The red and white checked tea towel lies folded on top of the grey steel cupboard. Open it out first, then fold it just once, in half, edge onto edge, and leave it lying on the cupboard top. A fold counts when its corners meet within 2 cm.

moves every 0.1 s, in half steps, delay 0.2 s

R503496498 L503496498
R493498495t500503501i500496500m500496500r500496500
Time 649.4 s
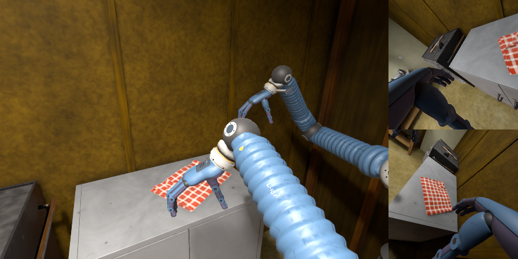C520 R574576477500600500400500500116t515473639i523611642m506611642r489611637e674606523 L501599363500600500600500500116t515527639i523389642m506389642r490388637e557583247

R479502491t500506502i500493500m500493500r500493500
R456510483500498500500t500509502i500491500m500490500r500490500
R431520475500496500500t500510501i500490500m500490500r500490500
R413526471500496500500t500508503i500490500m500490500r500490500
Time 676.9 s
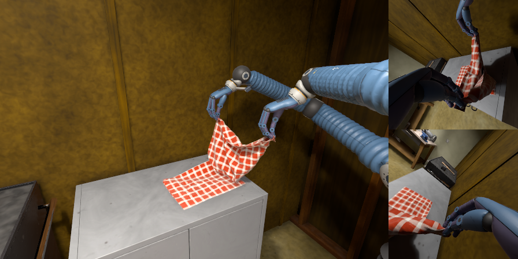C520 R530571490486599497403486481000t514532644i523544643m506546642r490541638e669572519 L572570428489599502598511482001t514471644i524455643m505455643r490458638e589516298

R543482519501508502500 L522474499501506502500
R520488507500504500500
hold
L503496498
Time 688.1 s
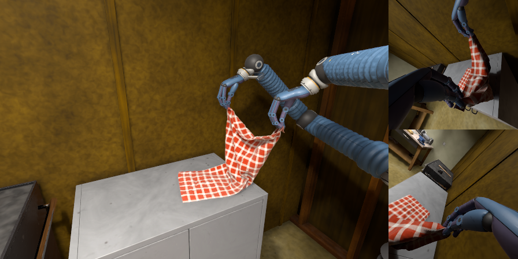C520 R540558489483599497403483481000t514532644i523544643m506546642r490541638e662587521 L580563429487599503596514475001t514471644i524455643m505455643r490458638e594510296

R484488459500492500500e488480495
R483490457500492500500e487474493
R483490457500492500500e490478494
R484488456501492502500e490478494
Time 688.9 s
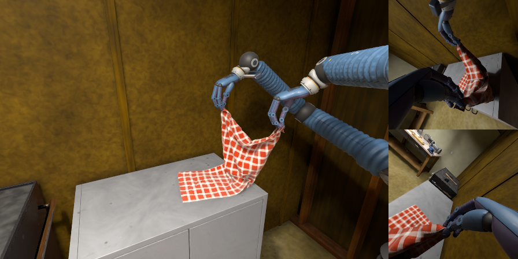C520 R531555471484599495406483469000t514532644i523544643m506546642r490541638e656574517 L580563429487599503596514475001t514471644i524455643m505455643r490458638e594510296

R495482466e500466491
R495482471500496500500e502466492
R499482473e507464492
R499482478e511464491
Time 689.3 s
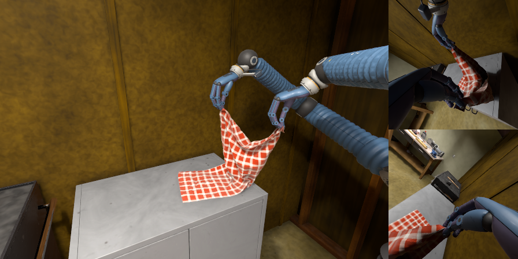C520 R529553465484598494408483466000t514532644i523544643m506546642r490541638e656565515 L580563429487599503596514475001t514471644i524455643m505455643r490458638e594510296

R501482481e511466491
R504480486e514468492
R507480492e518466492
R509480495501502502500e522464490
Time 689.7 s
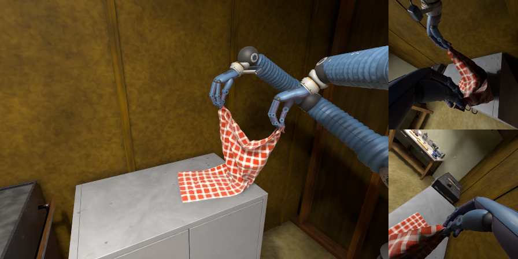C520 R528550461484598493408483466000t514532644i523544643m506546642r490541638e659557513 L580563429487599503596514475001t514471644i524455643m505455643r490458638e594510296

R510480501500504500500e523468492
R512478505500504500500e525468491
R514478508500506500500e527468491
R516480512500506500500e529470490
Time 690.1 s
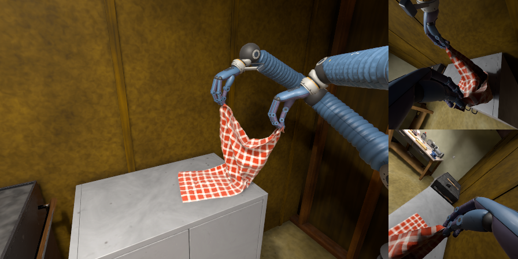C520 R530547461484598494407483467000t514532644i523544643m506546642r490541638e662551512 L580563429487599503596514475001t514471644i524455643m505455643r490458638e594510296

R518478515502506499500e529470490
R518480520502506499500e531472490
R519478521501508502500e534472490
R521480525501508502500e536476491
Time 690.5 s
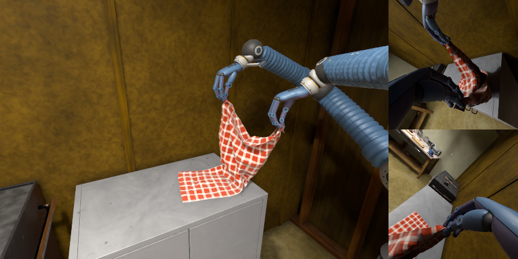C520 R532543465484599495406483471000t514532644i523544643m506546642r490541638e669543509 L580563429487599503596514475001t514471644i524455643m505455643r490458638e594510296

R524478526500508500500e534476490
R525480527500508500500e531478490
R526480529502508499500e533480489
R526480529502508499500e531480490
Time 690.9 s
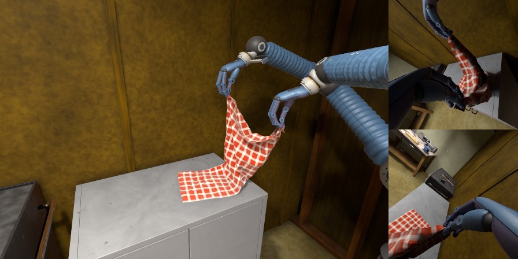C520 R536540471483598495404482477000t514532644i523544643m506546642r490541638e677537507 L580563429487599503596514475001t514471644i524455643m505455643r490458638e594510296

R526482529500508500500e531482490
R526482529500508500500e531484490
R526484529500508500500e527488491
R525482527502508499500e526488492
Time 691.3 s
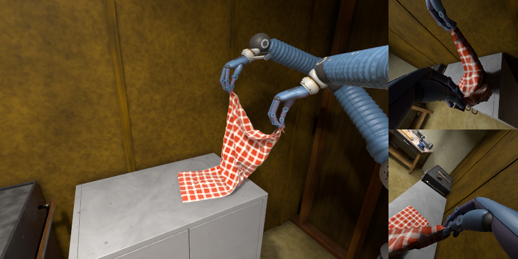C520 R541537478483598497403483482000t514532644i523544643m506546642r490541638e685531504 L580563429487599504596514475001t514471644i524455643m505455643r490458638e594510296

R524484526503508501500e525488491
R522488522500506500500e521492493
R521488520500506500500e518494495
R517488518e514496497
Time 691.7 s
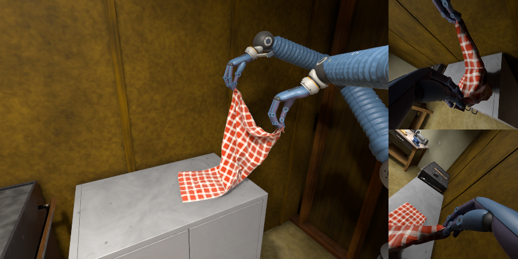C520 R546535484483598498402483488000t514532644i523544643m506546642r490541638e692528501 L580563429487599503596514475001t514471644i524455643m505455643r490458638e594510296

R515490514502504499500e511498499
R512492509e506502499
R509492504500502500500e504502500
R507496501
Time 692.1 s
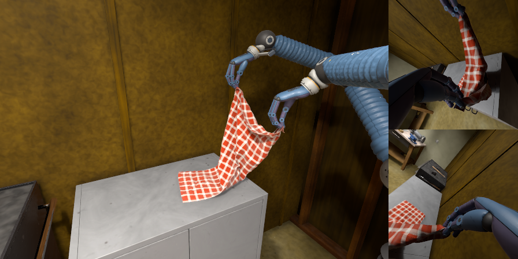C520 R549533488483599498402483491000t514532644i523544643m506546642r490541638e696526499 L580563429487599503596514475001t514471644i524455643m505455643r490458638e594510296

hold
hold
hold
hold
hold
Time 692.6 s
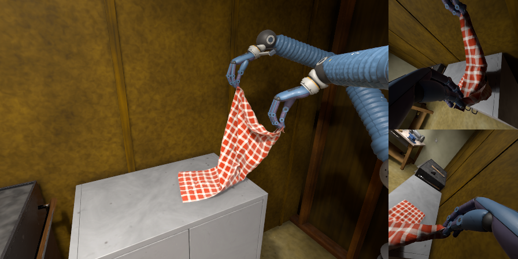C520 R550533489483599498402483491000t514532644i523544643m506546642r490541638e697525499 L580563429487599503596514475001t514471644i524455643m505455643r490458638e594510296

hold
R504486503501500502500 L505482497501502502500
R507478508 L510466497501504502500e526476506
R512464516500502504500 L514442497502504503500e548454503
R516450525498502505500 L521420497501506506500e546458504
R519440533499502507500 L527406499501508506500e534472504
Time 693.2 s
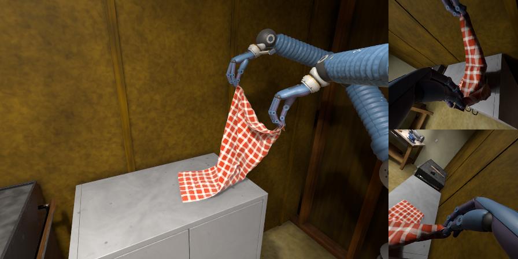C520 R550532490482598499402482491000t514532644i523544643m506546642r490541638e697525499 L580560429486599504595514473001t514471644i524455643m505455643r490458638e596508296

R518442536499502507500 L530402499503508505500e529480507
R519440538499502507500 L530400499504508507500e550464504
R522436538499504507500 L532398500503508510500e565454502
R526434538500504509500 L538396502504510511500e558460504
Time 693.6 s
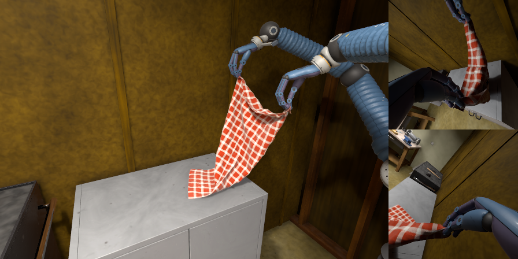C520 R553521497478598498403478493000t514532644i523544643m506546642r490541638e698525499 L585542430482598506593519469001t514471644i524455643m505455643r490458638e605500294

R528436537502504508500 L539400501506510510500e539476508
R524440539502504508500 L536402503506510510500i497507496e531482510
R524440539500504509500 L537404504506510510500e533484514
R528438542500504509500 L541404507507510512500e554472513
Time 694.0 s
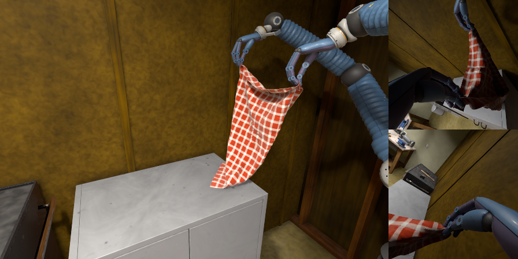C520 R557508505472596499404472495000t514532644i523544643m506546642r490541638e699524498 L592521431476597510589526464001t514471644i524455643m505455643r490458638e617491292

R533440541499504507500 L544406509505512513500e569466512
R532442537500504509500 L547408510505512513500e558474513
R529448532500504509500 L544420509507510512500e537486516
R521462525 L531442506508508509500e520494516
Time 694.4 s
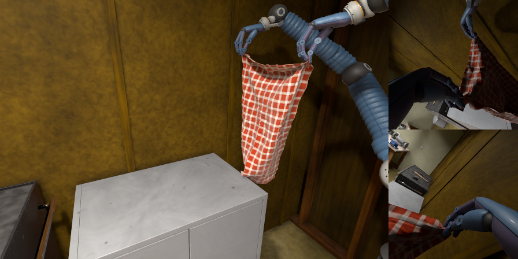C520 R563495516466594499406466498000t514532644i523544643m506546642r490541638e700523497 L600499434468593516583536457001t513470644i523455642m505454643r490458638e631483292

R513474515501502502500 L518460504506506506500
R507486505501502502500 L507480501
hold
hold
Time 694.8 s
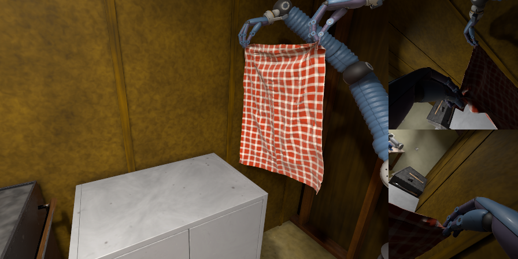C520 R566489521463593500407463500000t514532644i523544643m506546642r490541638e699522496 L605489436464591521578542454001t513470644i523455642m505454643r490458638e634482292

hold
R503494496
hold
hold
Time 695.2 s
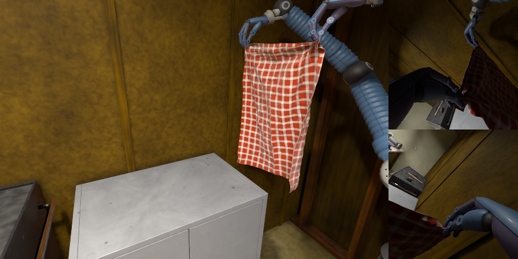C520 R567488521463593500407463500000t514532644i523544643m506546642r490541638e700522496 L605488436464591522578542454001t513470644i523455642m505454643r490458638e634482292

R502496495 L503498494
hold
L504496495
hold
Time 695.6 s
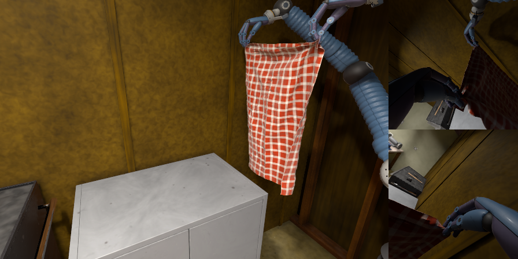C520 R566488521463593500407463500000t514532644i523544643m506546642r490541638e700522496 L605488436464591522578542454001t513470644i523455642m505454643r490458638e634482292

hold
hold
hold
hold
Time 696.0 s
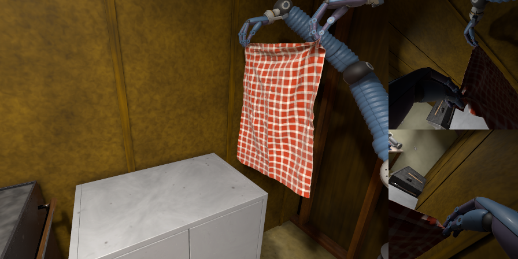C520 R566488521463593500407463500000t514532644i523544643m506546642r490541638e700522496 L606488436464591522578542454001t513470644i523455642m505454643r490458638e634482292

hold
hold
hold
hold
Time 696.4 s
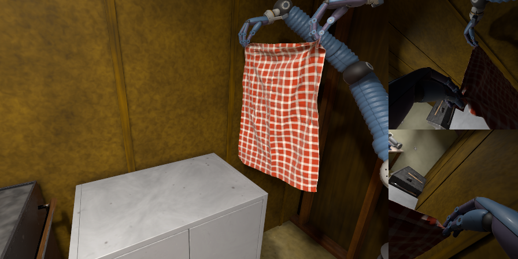C520 R566488521463593500407463500000t514532644i523544643m506546642r490541638e700522496 L606488436464591522578542454001t513470644i523455642m505454643r490458638e634482292

hold
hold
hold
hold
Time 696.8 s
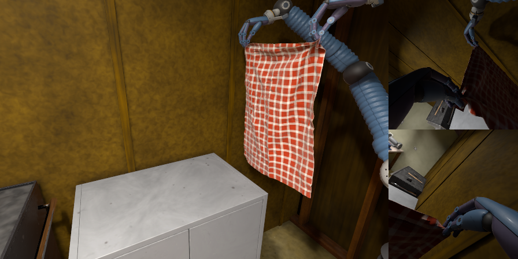C520 R566488521463593500407463500000t514532644i523544643m506546642r490541638e700522496 L606488436464591522578542454001t513470644i523455642m505454643r490458638e634482292

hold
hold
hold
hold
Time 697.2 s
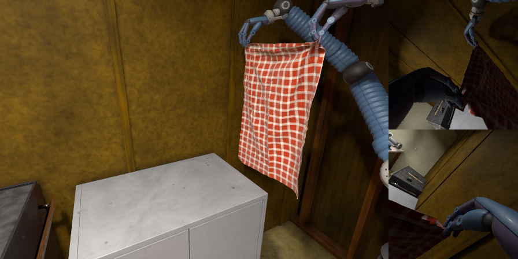C520 R566488521463593500407463500000t514532644i523544643m506546642r490541638e700522496 L606488436464591522578542454001t513470644i523455642m505454643r490458638e634482292

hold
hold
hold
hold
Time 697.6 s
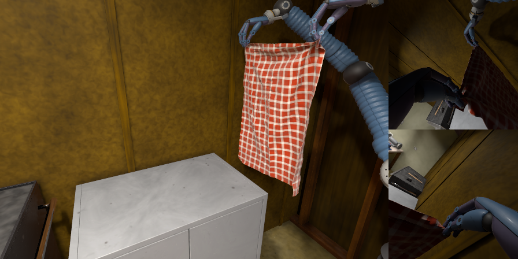C520 R566488521463593500407463500000t514532644i523544643m506546642r490541638e700522496 L606488436464591522578542454001t513470644i523455642m505454643r490458638e634482292

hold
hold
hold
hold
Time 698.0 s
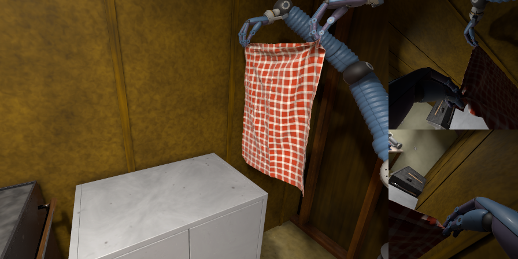C520 R566488521463593500407463500000t514532644i523544643m506546642r490541638e700522496 L606488436464591522578542454001t513470644i523455642m505454643r490458638e634482292

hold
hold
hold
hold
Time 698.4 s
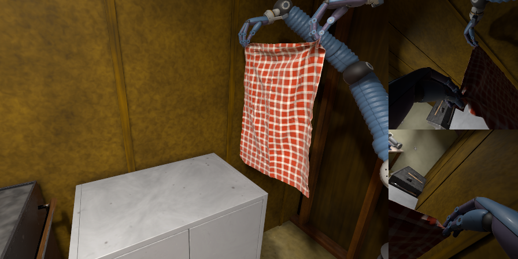C520 R566488521463593500407463500000t514532644i523544643m506546642r490541638e700522496 L606488436464591522578542454001t513470644i523455642m505454643r490458638e634482292

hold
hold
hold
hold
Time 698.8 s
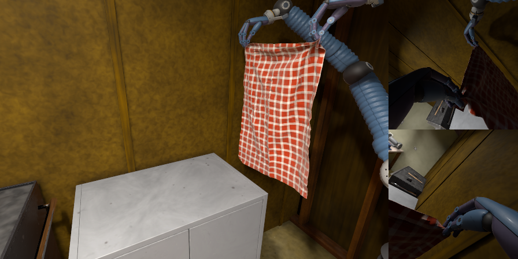C520 R566488521463593500407463500000t514532644i523544643m506546642r490541638e700522496 L606488436464591522578542454001t513470644i523455642m505454643r490458638e634482292

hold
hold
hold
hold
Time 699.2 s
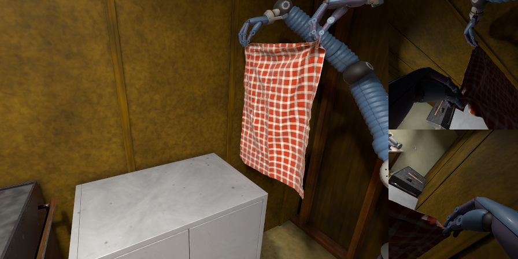C520 R566488521463593500407463500000t514532644i523544643m506546642r490541638e700522496 L606488436464591522578542454001t513470644i523455642m505454643r490458638e634482292

L503498496
R501504497e483532519 L500506496e497512515
R496520497e468562532 L496520497e493526516
R493540499499500498500e461584536 L495536498e489544518
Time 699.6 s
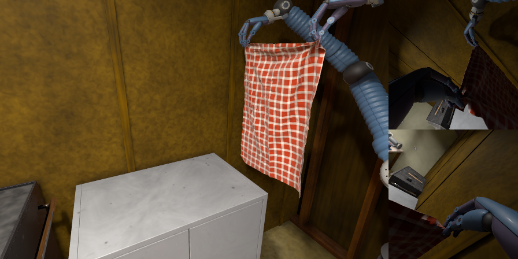C520 R566488521463593500407463500000t514532644i523544643m506546642r490541638e699524497 L606488436464591522578542454001t513470644i523455642m505454643r490458638e634483292

R495550498e465590531 L495548498499500498500e487552517
R498554497e470592528 L498552497e485554513
R504546495e474584524 L504548495e485552515
R506536494e477572515 L506540494e488550516
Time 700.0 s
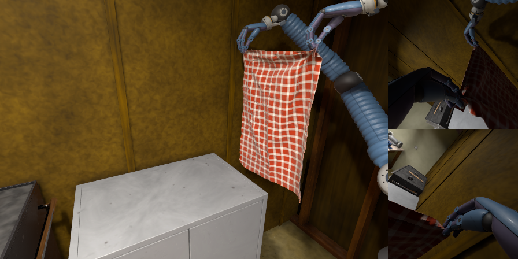C520 R564497521463593500407463500000t514532644i523544643m506546642r490541638e694537502 L604496436464591521579542454001t513470644i523455642m505454643r490458638e631489292

R506532494e476564511 L506534494e483554519
R504536495e476566511 L504536495e471560523
R501540497e476568511 L503540498e464566527
R502540499e476568511 L504540500e461570528
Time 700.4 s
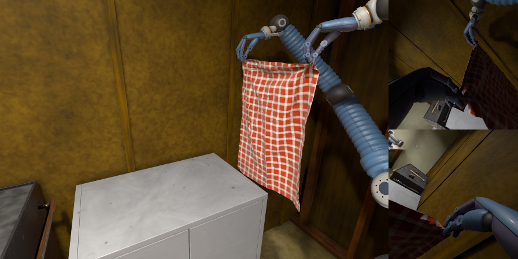C520 R564507521463593500407463500000t514532644i523544643m506546642r490541638e690552505 L604507435464591521579542454001t513470644i523455642m505454643r490458638e628500292

R508534498e477566508 L506536499e460570531
R512526498e479560507 L511530496e465568533
R514514497e479550503 L514518497499500503500e477562533
R513498495501500502500e485532501 L514502497e489536526
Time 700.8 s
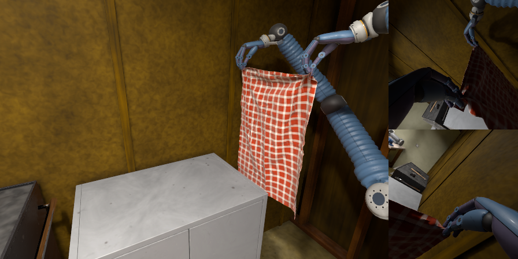C520 R564516521463593500407463500000t514532644i523544643m506546642r490541638e686565507 L604516436465591521579541454001t513470644i523455642m505454643r490458638e620514295

R510492497
R507490496
hold
hold
